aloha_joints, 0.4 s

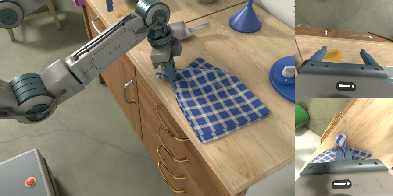R joints 45 -7 65 -16 -99 42, 763 -201 849, 20 -17 -97, 66 75 0, 6. L joints 48 0 68 0 -116 0, 725 240 884, 0 0 -100, 0 100 0, 110. Torso joints 717. Camera 435 -738 1452, 27 61 -75, 89 -46 -5
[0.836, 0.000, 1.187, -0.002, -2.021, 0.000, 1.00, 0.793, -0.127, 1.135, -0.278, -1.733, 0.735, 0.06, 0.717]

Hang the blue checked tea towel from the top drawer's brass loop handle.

[0.836, -0.001, 1.186, -0.002, -2.020, 0.000, 1.00, 0.559, -0.214, 1.492, -0.447, -1.579, 0.478, 0.04, 0.717]
